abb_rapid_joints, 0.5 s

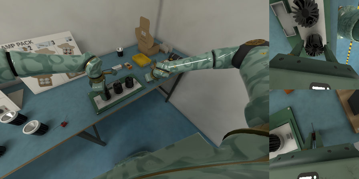R joints 99 53 -117 107 -148 55 56, 567 -270 21, 52 5 -85, 9 -100 0, 11. L joints 110 11 -118 85 -99 77 -52, 515 40 65, -1 -1 -100, -99 16 0, 66. Torso joints 271. Base. Camera 165 -25 499, 58 -20 -79, -33 -94 0
T_ROB_R: MoveAbsJ [99.4,53.1,-117.4,106.9,-147.6,55.4,56.2], vmax, fine, tool0;
T_ROB_R: g_MoveTo 11.2;
T_ROB_L: MoveAbsJ [109.9,11.5,-117.8,85.3,-98.5,76.6,-52.4], vmax, fine, tool0;
T_ROB_L: g_MoveTo 66.5;
Set_torso [271.2];
Set_base [0.0,0.0,0.0];

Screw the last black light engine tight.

T_ROB_R: MoveAbsJ [103.5,53.3,-116.4,109.3,-143.5,58.3,51.6], vmax, fine, tool0;
T_ROB_R: g_MoveTo 0.3;
T_ROB_L: MoveAbsJ [110.1,12.2,-115.7,86.0,-100.4,79.5,-8.8], vmax, fine, tool0;
